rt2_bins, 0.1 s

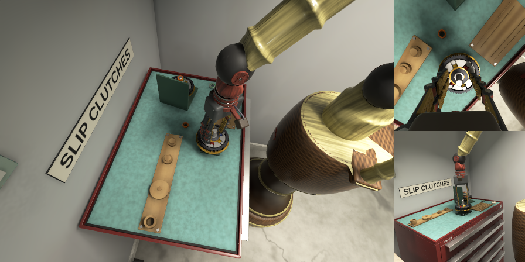R 462 211 82, 0 -1 -100, -64 -77 0, 53. Camera 452 542 609, 11 -51 -85, -94 -33 8

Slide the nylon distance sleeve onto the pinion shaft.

0 128 128 133 128 128 128 152
